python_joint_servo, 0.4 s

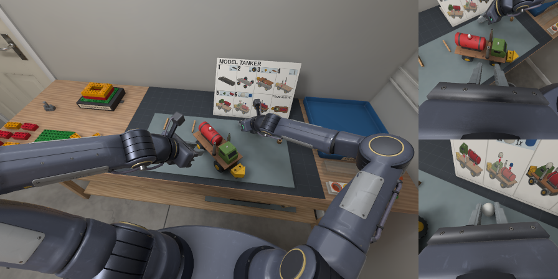R joints 28 66 49 89 70 -26 46, 667 -80 862, 65 37 -67, 50 -87 0, 28. L joints 85 19 113 139 118 -24 31, 371 92 1025, 55 -44 -71, -63 -78 0, 27. Torso joints 495. Base. Camera 47 9 1502, 61 8 -79, 12 -99 0
right.servo_j([0.484, 1.149, 0.858, 1.555, 1.216, -0.455, 0.806])
right.gripper.move(0.028)
left.servo_j([1.490, 0.336, 1.972, 2.418, 2.064, -0.416, 0.533])
left.gripper.move(0.027)
torso.move(0.495)
base.move(0.000, 0.000, 0.000)

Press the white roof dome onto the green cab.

right.servo_j([0.498, 0.950, 0.973, 1.668, 1.514, -0.523, 0.625])
right.gripper.move(0.000)
left.servo_j([1.491, 0.341, 1.979, 2.416, 2.067, -0.424, 0.532])
torso.move(0.494)
